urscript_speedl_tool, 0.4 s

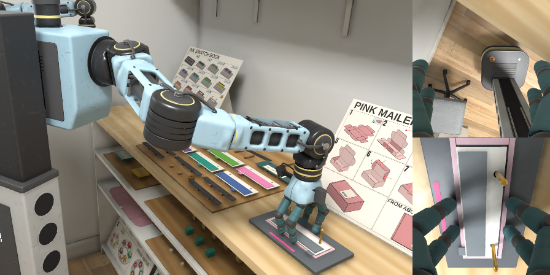R 231 507 752, 0 100 0, 84 0 54, 53, tips 19 -35 131, 19 35 131, -19 34 131, -19 -34 131. L -419 301 1426, 0 100 0, 89 0 -46, 112, tips 19 66 131, 19 -66 131, -19 -66 131, -19 66 131. Base. Camera 538, 1 36 93, 100 -4 0

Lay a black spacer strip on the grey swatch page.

speedl(in_tool([0.000, -0.001, -0.023, 0.00, 0.00, 0.00]), a=5) # right
rq_move(145) # right
set_thumb([0.000, 0.020, 0.000]) # right
set_index([0.000, -0.021, 0.000]) # right
set_middle([0.000, -0.022, 0.000]) # right
set_ring([0.000, 0.021, 0.000]) # right
speedl(in_tool([0.000, 0.000, 0.000, 0.00, 0.00, 0.00]), a=5) # left
rq_move(0) # left
set_thumb([0.000, 0.000, 0.000]) # left
set_index([0.000, 0.000, 0.000]) # left
set_middle([0.000, 0.000, 0.000]) # left
set_ring([0.000, 0.000, 0.000]) # left
set_base([0.000, 0.000, 0.000])
